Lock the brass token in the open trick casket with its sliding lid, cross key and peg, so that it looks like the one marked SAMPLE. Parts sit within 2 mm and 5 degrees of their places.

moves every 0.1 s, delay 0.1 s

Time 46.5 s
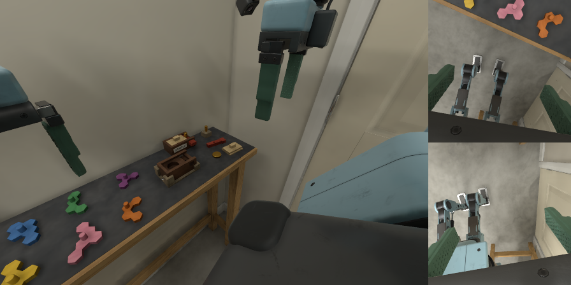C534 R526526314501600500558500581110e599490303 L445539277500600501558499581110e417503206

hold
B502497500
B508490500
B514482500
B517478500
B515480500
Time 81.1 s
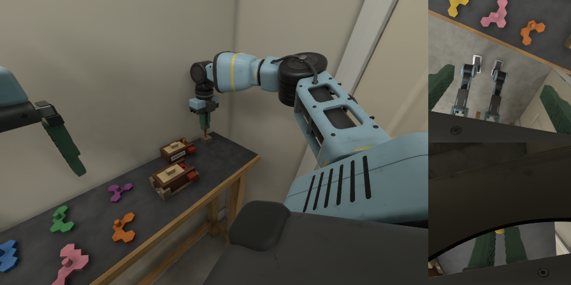C534 R489579394500600501572500570013e551520347 L445539277500600501558499581110e417503206

R488486459
R487489455
R487491453
R486492453
R486494453e500493497
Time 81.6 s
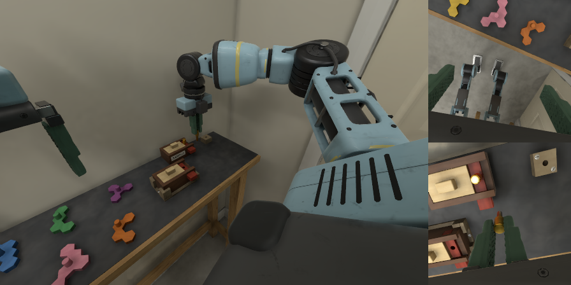C534 R482573369500600501572500570013e556515345 L445539277500600501558499581110e417503206

R486496453e497494498
R487499454
R488503459
R490508467
R494513481
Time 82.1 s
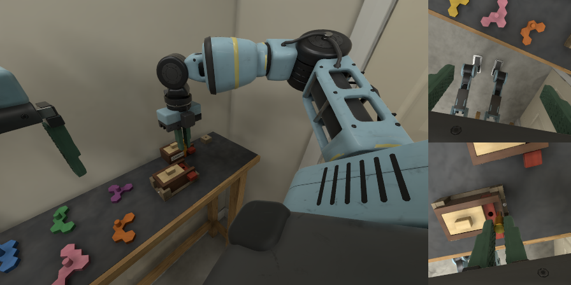C534 R475574345500600500572500570013e552511344 L445539277500600501558499581110e417503207

R498515493
R500510499
R500503500
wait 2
R500501500
R500503501
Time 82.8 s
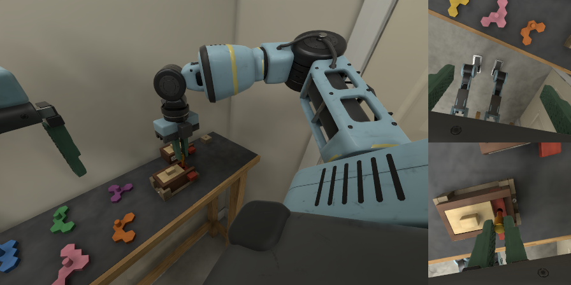C534 R475578345500600500572500570013e551512344 L445539277500600501558499581110e417503206

R500505501
R500506500
R500506500
R500505500
R500505500
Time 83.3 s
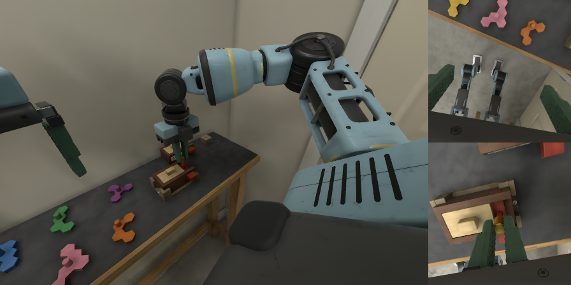C534 R475581345500600500572500570013e551513345 L445539277500600501558499581110e417503206

R500505500
R500506500
R500506500
R500505500
R500505500
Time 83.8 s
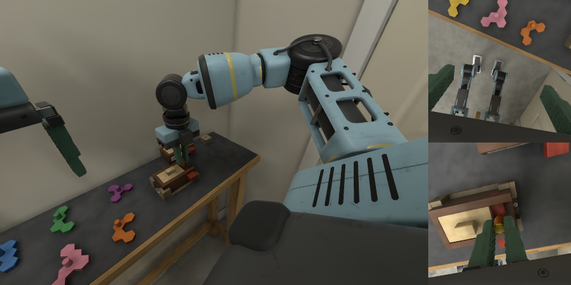C534 R475584345500600500572500570013e551514345 L445539277500600501558499581110e417503206

R500506500
R500506500
R500504500
hold
hold
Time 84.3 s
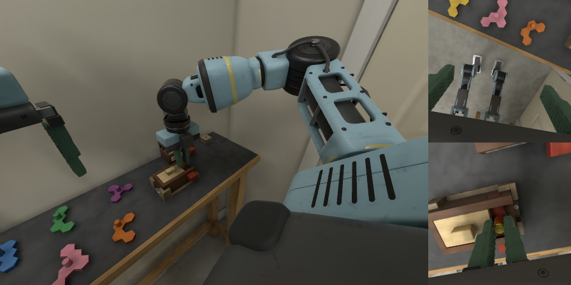C534 R475586345500600500572500570013e551514345 L445539277500600501558499581110e417503206

hold
R500501500500500499511
hold
hold
hold
R500495500
